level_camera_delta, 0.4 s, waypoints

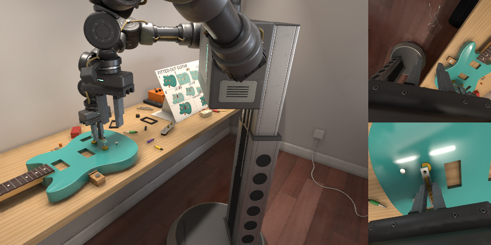R -329 466 840, 0 100 0, -61 0 -80, 13. L -172 251 540, 0 100 0, -94 0 34, 31. Base. Camera 560, 1 43 90, 100 -3 0

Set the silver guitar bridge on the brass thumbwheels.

R500511500500500500494 L500500500 B500500500
